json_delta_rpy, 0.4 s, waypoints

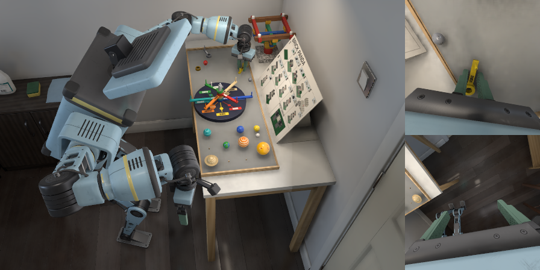R 445 -400 321, 0 0 -100, 0 -100 0, 110. L 513 585 23, 0 -1 -100, -95 33 0, 21. Base. Camera 606 -919 1299, -13 62 -77, 98 18 -3

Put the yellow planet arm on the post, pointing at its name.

{"right": {"position": {"x": -0.1, "y": -0.1, "z": 0.1}}, "left": {"position": {"x": -0.4, "y": -0.2, "z": -4.3}, "rotation": {"roll": 0.0, "pitch": -0.1, "yaw": 0.0}, "grip": 0.13}, "base": {"forward": 0.0, "left": 0.2, "turn_left": 0.0}}
